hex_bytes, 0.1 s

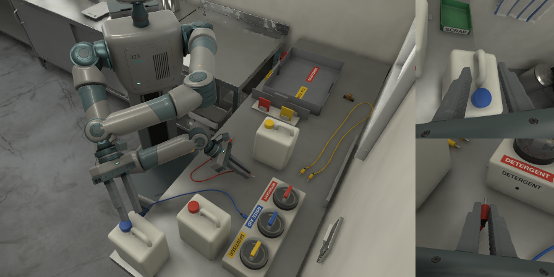R 156 1016 696, 75 63 -18, -24 0 -97, 12. L -229 814 419, 35 65 -67, -50 -48 -72, 44. Base. Camera 1899, 0 75 66, 100 0 0

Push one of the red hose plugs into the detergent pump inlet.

81685F83575A80288BFF7800800800800800800A8C800800800
